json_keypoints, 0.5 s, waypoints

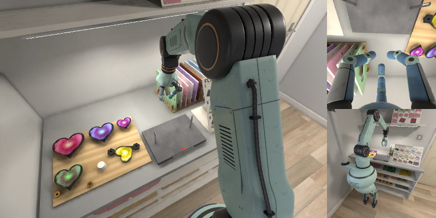R 539 -90 1067, 7 4 -100, 44 89 7, 30, tips 0 -23 147, 20 12 147, -20 11 147. Base. Head -27 46. Camera 41 174 1562, 62 -31 -72, -45 -89 0
{"arm": {"points": [530.6, -95.0, 1186.5, 528.3, -111.9, 1065.1, 550.4, -67.5, 1068.7], "thumb": [0.0, -23.0, 146.7], "index": [19.7, 11.5, 146.7], "middle": [-19.7, 11.4, 146.9]}, "base": [0.0, 0.0, 0.000], "head": [-0.469, 0.805]}

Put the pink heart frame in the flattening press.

{"arm": {"points": [577.7, -160.6, 1192.9, 571.9, -160.5, 1070.5, 617.9, -142.4, 1078.6], "thumb": [0.0, -23.4, 146.6], "index": [19.9, 11.5, 146.7], "middle": [-19.8, 11.5, 146.9]}, "base": [0.0, 0.2, 0.001]}
